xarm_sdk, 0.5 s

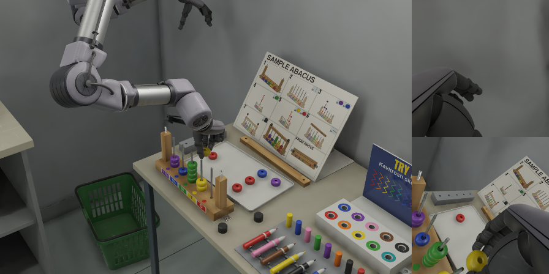R 217 -316 175, 0 0 -100, 68 74 0, 26, tips 15 25 124, 22 65 126, 5 66 125, -12 43 56, -28 40 51. L 425 338 290, 0 0 -100, -100 0 0, 96, tips 15 12 123, 26 -105 124, 5 -106 125, -16 -106 122, -40 -102 103. Base. Camera -230 -1516 1073, 29 78 -55, 93 -36 0
right.set_servo_cartesian([216.9, -316.0, 174.5, 179.9, -0.2, 137.5])
right.set_gripper_position(232)
right.move_thumb(14.7, 24.6, 124.4)
right.move_index(22.1, 65.4, 125.7)
right.move_middle(5.0, 66.3, 125.1)
right.move_ring(-11.8, 43.4, 55.6)
right.move_little(-27.7, 40.1, 51.1)
left.set_servo_cartesian([425.4, 337.5, 290.2, -180.0, 0.0, -90.0])
left.set_gripper_position(850)
left.move_thumb(15.0, 12.0, 123.1)
left.move_index(25.9, -105.4, 124.4)
left.move_middle(5.0, -106.2, 125.3)
left.move_ring(-16.1, -106.3, 121.7)
left.move_little(-39.7, -102.0, 103.2)
base.move(0.0, 0.0, 0.0)

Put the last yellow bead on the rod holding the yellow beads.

right.set_servo_cartesian([205.6, -315.6, 153.6, 179.9, -0.3, 137.5])
right.set_gripper_position(97)
right.move_thumb(15.8, 32.3, 123.1)
right.move_index(22.1, 61.1, 124.7)
right.move_middle(5.0, 63.3, 124.1)
right.move_ring(-11.8, 42.4, 56.6)
right.move_little(-27.5, 40.1, 51.1)
left.set_servo_cartesian([425.3, 337.5, 290.1, -180.0, 0.0, -90.0])
